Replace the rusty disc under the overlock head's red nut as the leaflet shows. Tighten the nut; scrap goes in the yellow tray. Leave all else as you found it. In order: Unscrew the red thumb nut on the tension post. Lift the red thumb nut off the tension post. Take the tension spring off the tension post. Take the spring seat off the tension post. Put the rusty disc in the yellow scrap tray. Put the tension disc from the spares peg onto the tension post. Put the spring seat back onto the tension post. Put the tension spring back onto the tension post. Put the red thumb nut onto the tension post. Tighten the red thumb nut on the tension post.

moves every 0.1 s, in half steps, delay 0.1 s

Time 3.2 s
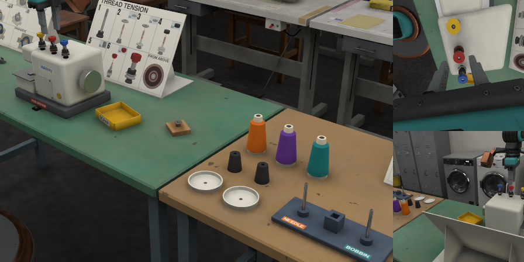C528 R385639676500600500558499582040

R500532498
R500532500498500500500
R498524498
R500512498
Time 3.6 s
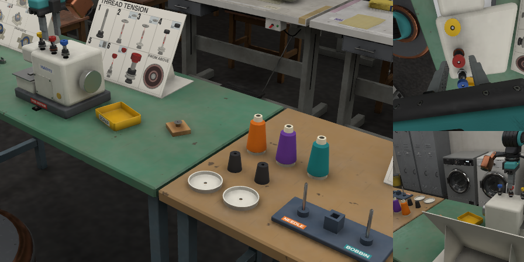C528 R385645676500600500558500582040

hold
hold
R498498498500500500460
hold
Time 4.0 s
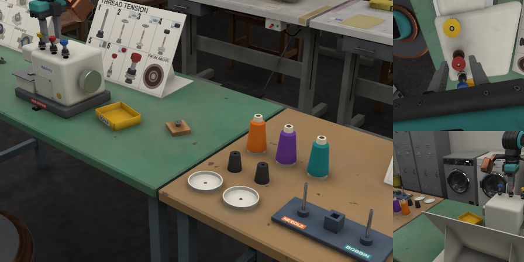C528 R385647676500600499558500582040

hold
R498498498
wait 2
R498498498500480500500
R498498498500454500500
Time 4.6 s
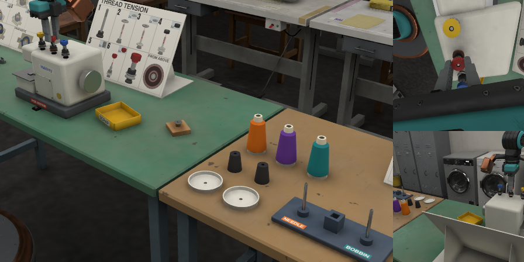C528 R385647676500600499558500582023

R498498498500420500500
R498498498500396500500
R498498498500382500500
R498498498500378502500
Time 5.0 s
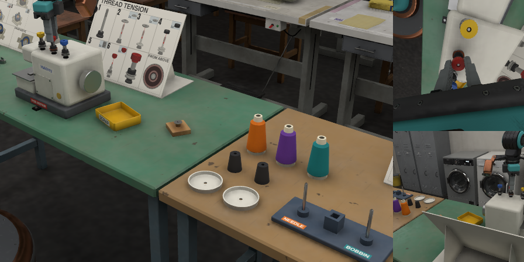C528 R385647676501600500511500599023

R497498496500378502500
R497498496500378502500
R497498496500378500500
R497498496500378500500
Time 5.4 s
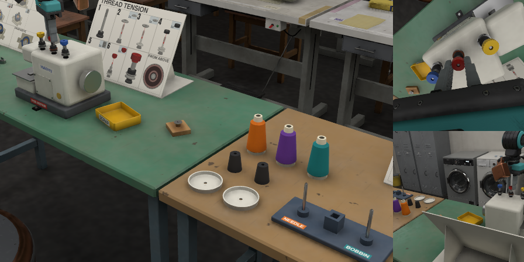C528 R385647677500600500440500580023

R497498496500376500500
R497498496498376500500
R497498496498376500500
R497498496498378500500
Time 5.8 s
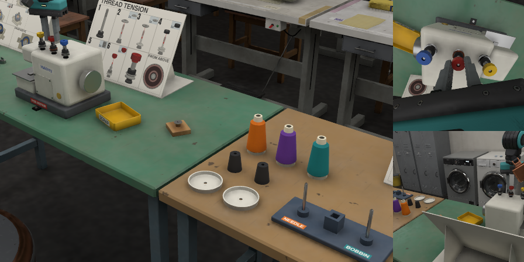C528 R385647677501600500401501515023

R499498496498378500500
R499498496498378500500
R499498496498378500500
R499498496498378500500
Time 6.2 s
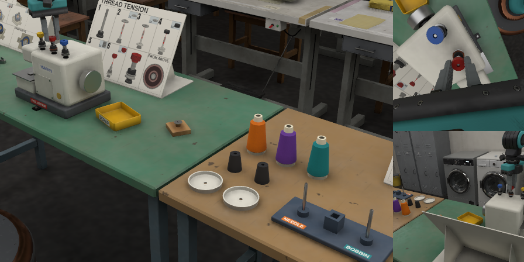C528 R385647677500600500418501443023

R499498496498378500500
R499498496498378500500
R499498496498378500500
R499498496498380500500
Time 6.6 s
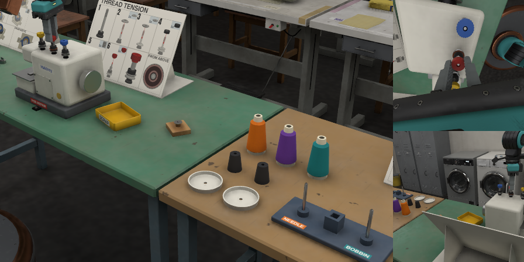C528 R385646677500600501480501402023

R500498498498398500500
R500498498498422498500
R500498498498456498500
R500498498500480498500
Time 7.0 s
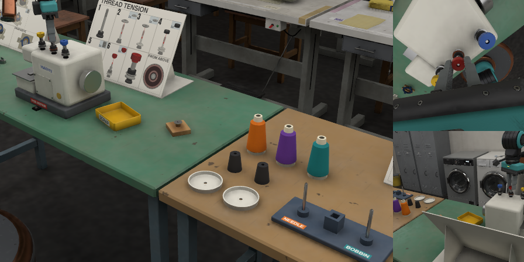C528 R385646676500600500535500406023

hold
hold
hold
R500498498500522500510
R500498498498548500500
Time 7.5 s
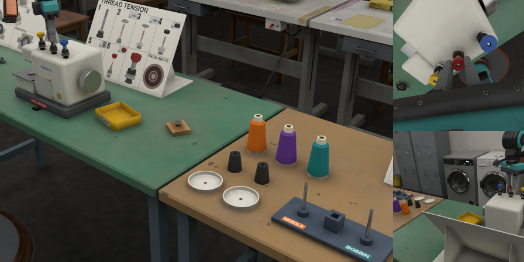C528 R385646676500600500543500410023

R500498498500584500500
R500498498500610498500
R498498498500626498500
R498498498500630500500
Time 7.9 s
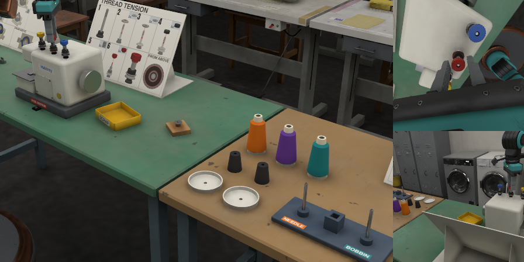C528 R385646676500600500491500400033

R498498498502630500500
R500498498502630500500
R500498498502630500500
R500498498500632500500
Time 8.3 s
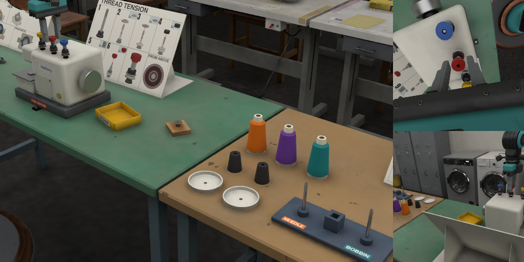C528 R385646676500600500422500438033

R498498498500632500500
R498498498500630498500
R498498498502630498500
R498498498502630498500
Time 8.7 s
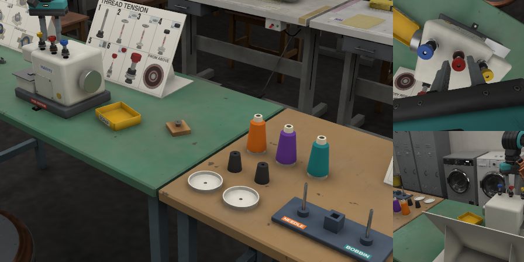C528 R385647676500600499401500514033

R498496498502630498500
R498498498500630500500
R498498498500630500500
R500498498500630500500
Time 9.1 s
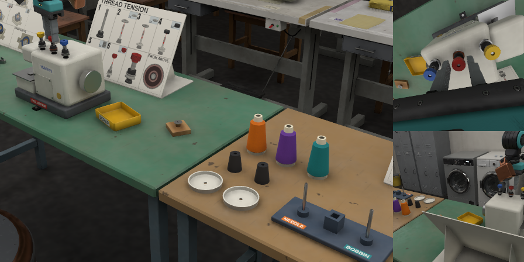C528 R385646676500600500442500582033

R500498498500630498500
R500498498500630498500
R498498498500630498500
R498498498500630500500
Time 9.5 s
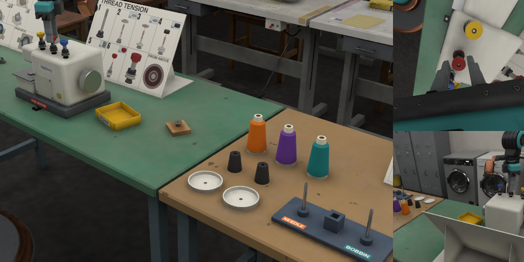C528 R385647676500600500519500598033

R498498498500630500500
R498498498500630500500
R498498498498630500500
R498498498498630500500
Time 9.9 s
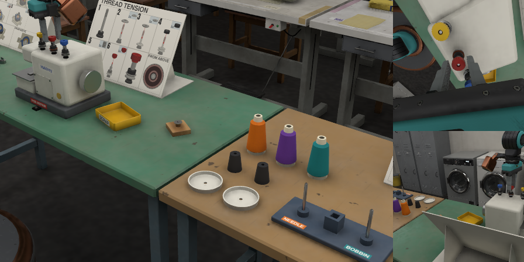C528 R385647676500600500584500554033

R500498500500630500500
R500498500500626500500
R498498498500608500500
R498498498500580500467
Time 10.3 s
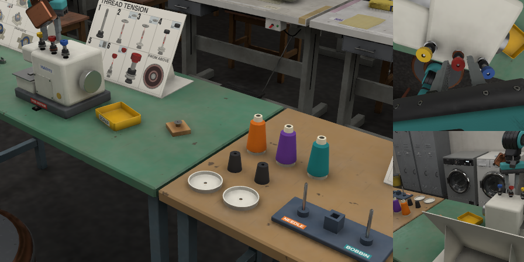C528 R385646676500600500597500477033

R498498498500526500500
R500498498500474500500
R500498498500422500500
R500498498500390500500
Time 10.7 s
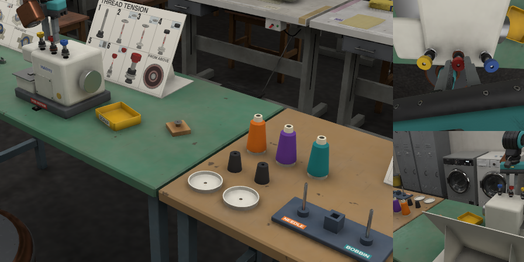C528 R385647676500600500594499466022

R500498498500374500500
R500498498500370500500
R500498498500370500500
R498498498500370500500
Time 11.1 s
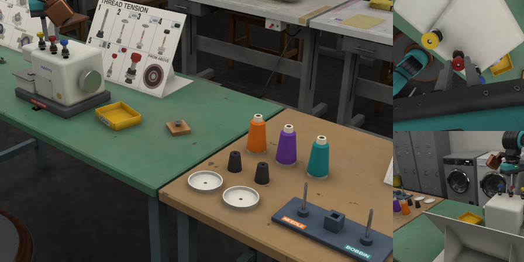C528 R385647676500600500592500540022

R498498498500370500500
R498498498500370500500
R498496498500368500500
R498496498500368500500
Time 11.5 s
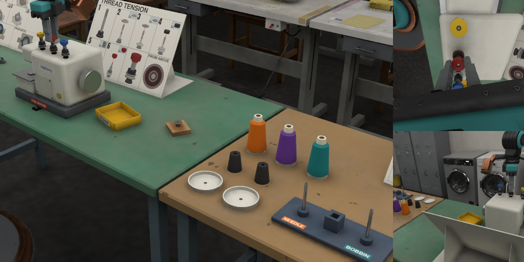C528 R385647676500600500534500594022

R498498498498370500500
R498498498498370500500
R497498496500370500500
R497496496500370500500
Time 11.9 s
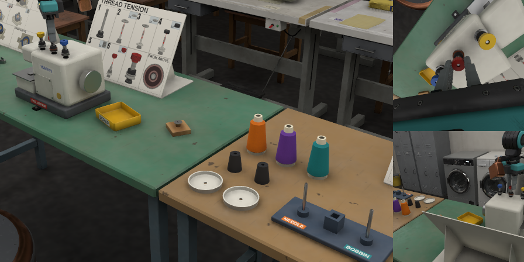C528 R385646677500600500455500589022

R497496496500370500500
R497496496498370500500
R497496496498370500500
R499498496498370500500
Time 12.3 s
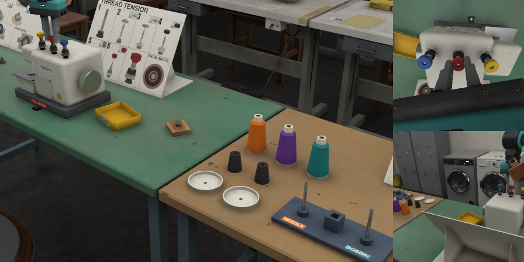C528 R385646677501600500404501529022

R499498496498370500500
R499496496498370500500
R499496496498370500500
R499496496498370500500
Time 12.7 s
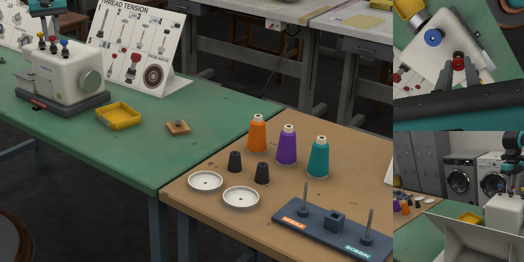C528 R385646677500600500413500451022

R499496496498368500500
R499498496498368500500
R499498496498370500500
R500498498498374500500
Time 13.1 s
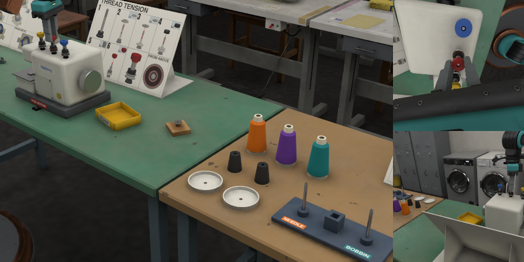C528 R385646677500600500477500403022

R500498498498392500500
R500498498498418500500
R500498498498452500500
hold
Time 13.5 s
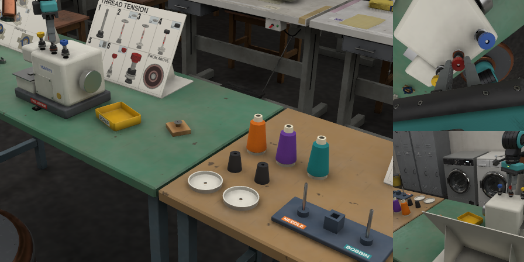C528 R385646676500600500538500408022

hold
R500498498500500498500
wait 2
R500498498500522498511
R500498498500548498500
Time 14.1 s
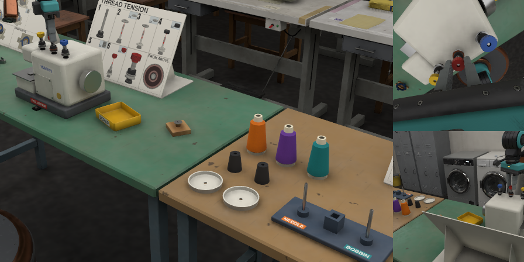C528 R385646676500600500543500410022

R500498498500586498500
R500498498500610500500
R498498498500626500500
R498498498500630500500
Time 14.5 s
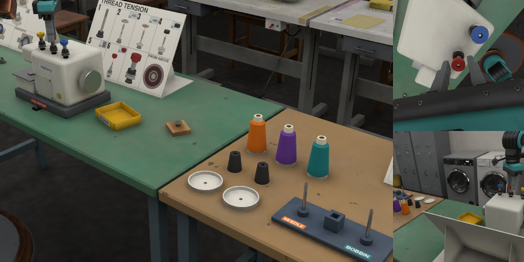C528 R385646676500600500510500401033

R498496498502630500500
R500496498502630500500
R500498498502630500500
R500498498500630500500
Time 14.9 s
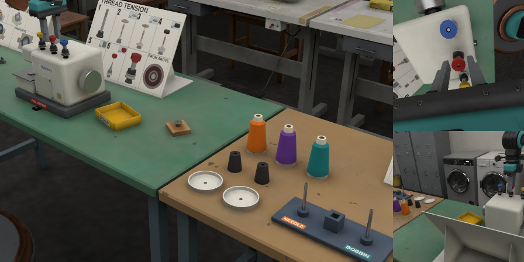C528 R385646676500600500428500430033

R498498498500630498500
R498498498500630498500
R498498498502630498500
R498498498502630498500
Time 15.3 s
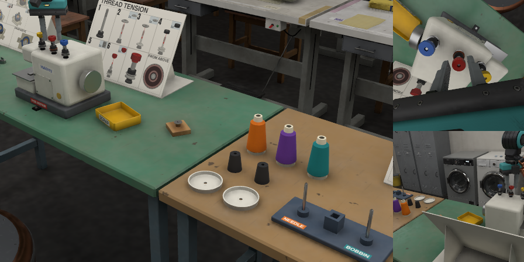C528 R385646676500600499400500504033

R498498498502630498500
R498498498500630500500
R500498498500630500500
R500498498500630500500
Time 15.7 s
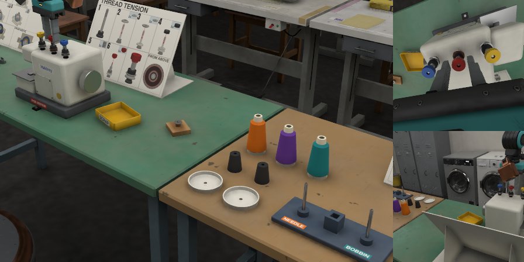C528 R385646676500600500434500575033

R498498498500630498500
R498498498500630498500
R498498498500630498500
R500498498500632500500
